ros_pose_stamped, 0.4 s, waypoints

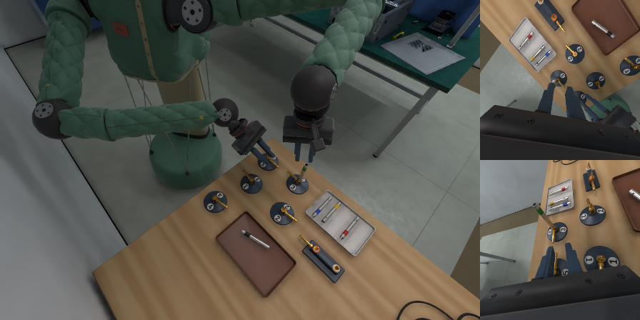R 485 590 101, 22 76 -61, 88 -42 -21, 21. L 557 681 234, 6 17 -98, 0 -99 -17, 23. Camera 947 575 735, -56 -10 -82, -20 98 2
right_pose: {position: {x: 0.4848, y: 0.5905, z: 0.1005}, orientation: {x: -0.783, y: -0.439, z: -0.315, w: 0.309}}
right_gripper: {position: 0.0214}
left_pose: {position: {x: 0.5565, y: 0.6810, z: 0.2340}, orientation: {x: -0.996, y: 0.003, z: -0.029, w: 0.085}}
left_gripper: {position: 0.0227}

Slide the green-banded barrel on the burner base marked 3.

right_pose: {position: {x: 0.4842, y: 0.5904, z: 0.1011}, orientation: {x: -0.782, y: -0.441, z: -0.317, w: 0.306}}
left_pose: {position: {x: 0.5053, y: 0.7116, z: 0.1792}, orientation: {x: -0.986, y: 0.165, z: 0.001, w: -0.001}}
